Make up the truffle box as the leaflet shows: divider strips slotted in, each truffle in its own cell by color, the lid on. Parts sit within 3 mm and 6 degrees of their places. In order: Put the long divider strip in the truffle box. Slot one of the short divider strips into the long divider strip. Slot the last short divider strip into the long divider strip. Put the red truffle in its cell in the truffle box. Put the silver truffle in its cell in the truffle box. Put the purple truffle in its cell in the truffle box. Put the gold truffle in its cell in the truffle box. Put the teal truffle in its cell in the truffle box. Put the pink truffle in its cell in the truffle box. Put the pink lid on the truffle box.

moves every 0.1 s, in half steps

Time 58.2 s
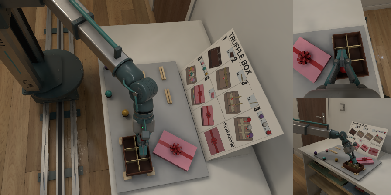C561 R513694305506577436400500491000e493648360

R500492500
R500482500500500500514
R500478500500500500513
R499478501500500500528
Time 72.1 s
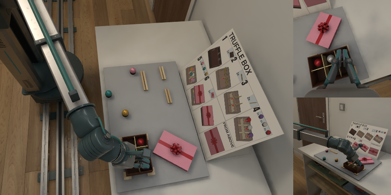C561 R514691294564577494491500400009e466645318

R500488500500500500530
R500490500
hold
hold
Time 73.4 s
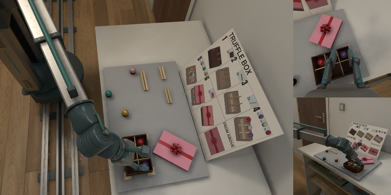C561 R513689296565576493489500401034e465643320

R468482587498518487506
R458478610498524485500
R453478622496526483503
R452478626495528482500
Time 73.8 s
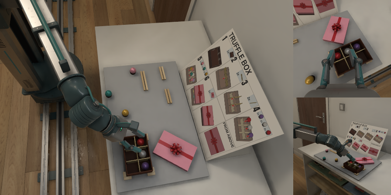C561 R507685313570570483477500403043e456643341

R454482625495528482503
R453486622495526482500
R455492617495526482500
R457502612495524485500
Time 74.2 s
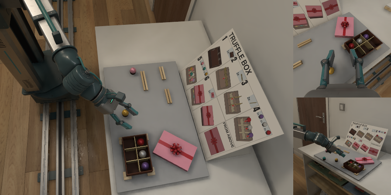C561 R500683333573562471463500407046e446644367

R461514602495522488500
R469524577495516490500
R480528549498510493505
R489524525498506496500
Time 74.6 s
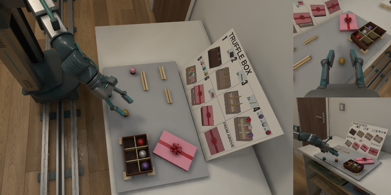C561 R495687345573557463454500411046e440649386

hold
hold
hold
hold
R500500500500500500497
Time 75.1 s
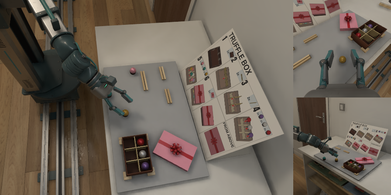C561 R495688345573557462454500411051e440651387

R500500500500500500507
hold
hold
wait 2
R500510500
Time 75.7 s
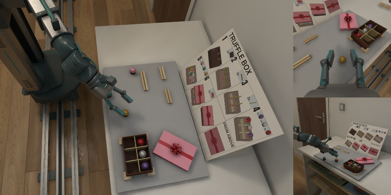C561 R495688345573557462454500411048e440651387

R500520500500500500492
R501538499
R501550499500500500489
R500550500
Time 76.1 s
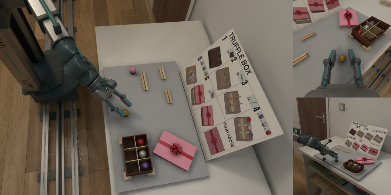C561 R495694345573557462454500411037e440655387

R500542500
R500524500
hold
hold
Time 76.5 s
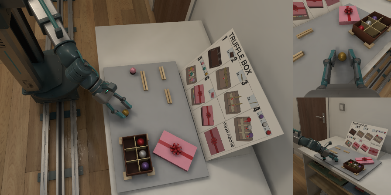C561 R495698345573557462454500411037e440659387

R500502500500500500489
hold
hold
hold
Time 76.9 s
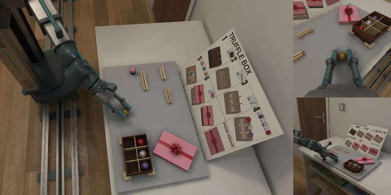C561 R495698345573557462454500411027e440660387

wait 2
R500488500
R500474500
R501448493
R503426481500502500500
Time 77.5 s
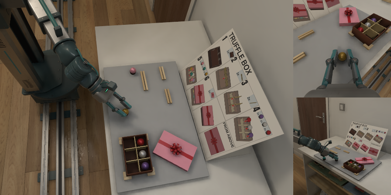C561 R495695345573557462454500411027e440657387

R507416453500506500500
R513422426500508500500
R518444398500512500500
R520470384500514500500
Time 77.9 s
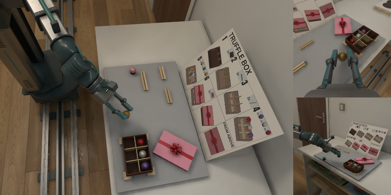C561 R497682335571557459450500413027e443646379

R520496381500514500500
R519516388500514500500
R513540413
R508558443500508500500
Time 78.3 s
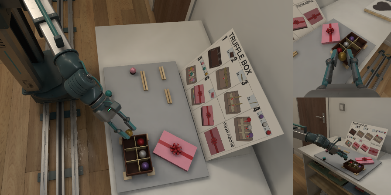C561 R500684317568557454444500417027e448648364

R504558471
R502548489
R500530497
hold
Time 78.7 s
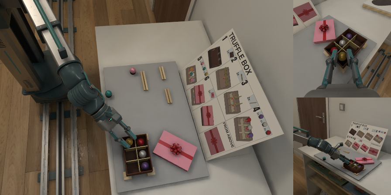C561 R500692314567557453443500418027e449655361

R500506500
hold
hold
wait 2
R500500500500500500504
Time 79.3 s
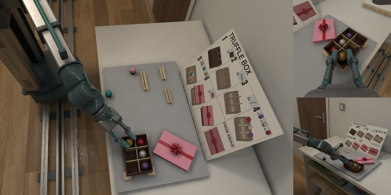C561 R500693314567557453442500418027e449655361

hold
hold
hold
hold
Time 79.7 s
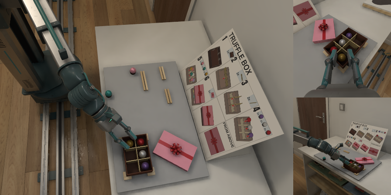C561 R500692314567557453442500418031e449655361

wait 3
R500494500500498500503
R503488500500494500486
R504488498500484503500
R508490497503474505473
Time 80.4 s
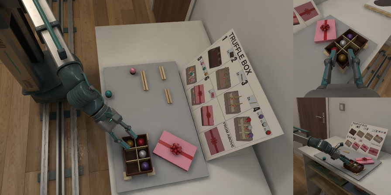C561 R500691314569558456446500416031e449654360

R510496495503468505500
R511500494505466507473
R508502494503470505500
R505502497502478504500
